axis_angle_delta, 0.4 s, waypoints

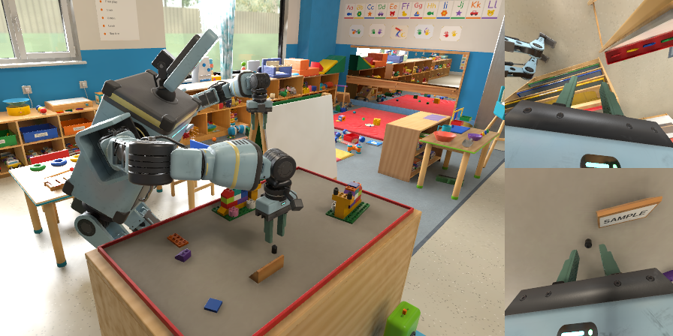R 556 -361 67, 0 0 -100, -61 -79 0, 38. L 421 372 165, 0 0 -100, 93 38 0, 42. Base. Camera 595 -1167 598, -12 92 -38, 99 14 2

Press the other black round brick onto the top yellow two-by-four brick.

right position: -0.1 0.3 -4.0
left position: 0.0 0.0 0.0
base: 0.0 0.0 0.0
